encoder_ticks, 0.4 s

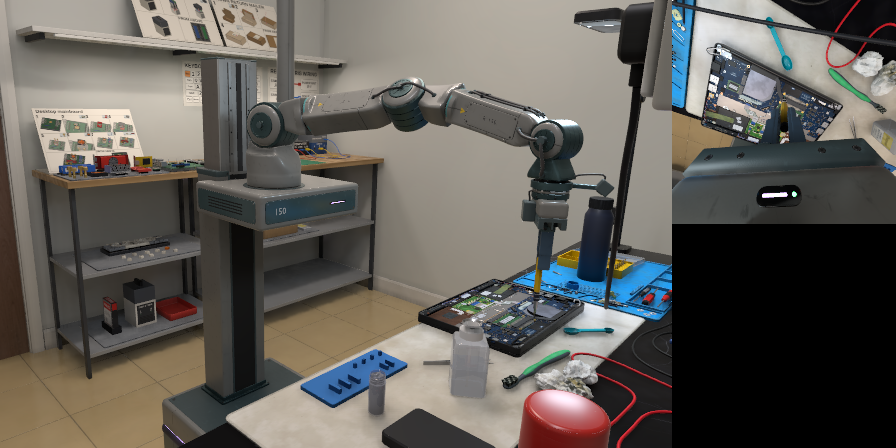R joints -18 77 -46 37 46 76 140, 775 71 134, 1 0 -100, 52 -85 1, 10. Torso joints 554. Base. Camera 1150 -848 409, -69 69 -23, 70 71 2
1838,2925,1523,2474,2577,2910,3643,10,554,0,0,2048

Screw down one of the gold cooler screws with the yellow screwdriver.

1835,2907,1565,2511,2541,2880,3095,0,560,0,0,2048
